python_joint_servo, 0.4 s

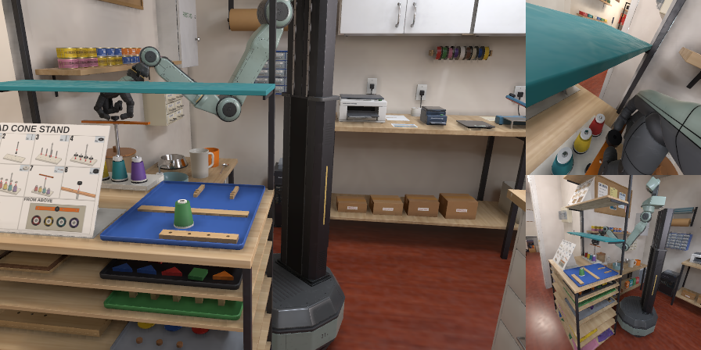R joints 18 24 108 2 -92 21, 680 -152 1078, 14 21 -97, 84 -55 0, 18, tips 22 29 129, 23 81 131, 8 52 84, -13 49 74. Torso joints 741. Base. Camera 1096 1293 1327, -57 -76 -31, -80 60 0
arm.servo_j([0.318, 0.411, 1.883, 0.041, -1.608, 0.362])
arm.gripper.move(0.018)
arm.move_thumb(0.022, 0.029, 0.129)
arm.move_index(0.023, 0.081, 0.131)
arm.move_middle(0.008, 0.052, 0.084)
arm.move_ring(-0.013, 0.049, 0.074)
torso.move(0.741)
base.move(0.000, 0.000, 0.000)

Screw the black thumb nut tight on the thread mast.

arm.servo_j([0.453, 0.534, 1.670, 0.494, -1.691, -0.233])
arm.move_thumb(0.022, 0.030, 0.129)
arm.move_index(0.022, 0.082, 0.131)
arm.move_middle(0.008, 0.052, 0.088)
arm.move_ring(-0.013, 0.049, 0.079)
